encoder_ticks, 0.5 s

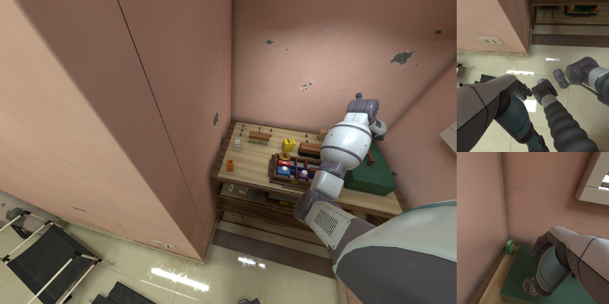R joints 45 18 50 89 -40 -87 75, 499 -877 911, 30 -26 -92, -65 -76 0, 55, tips 21 20 153, 34 96 154, 9 96 155. L joints -24 15 -15 133 7 -101 24, 74 144 673, -78 -5 -63, -63 -3 78, 119, tips 21 14 152, 30 -130 154, 6 -130 154. Torso joints 508. Base. Camera 169 -28 1477, 62 -24 -75, -36 -93 0
2561,2255,2612,3056,1594,1060,2906,55,21,20,153,34,96,154,9,96,155,1780,2220,1883,3561,2129,900,2324,119,21,14,152,30,-130,154,6,-130,154,508,0,0,2048

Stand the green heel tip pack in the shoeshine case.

2592,2372,2644,2845,1665,1269,2967,56,21,20,153,34,96,154,9,96,155,1781,2220,1883,3561,2128,899,2324,119,21,13,152,30,-130,154,6,-130,154,508,0,0,2048
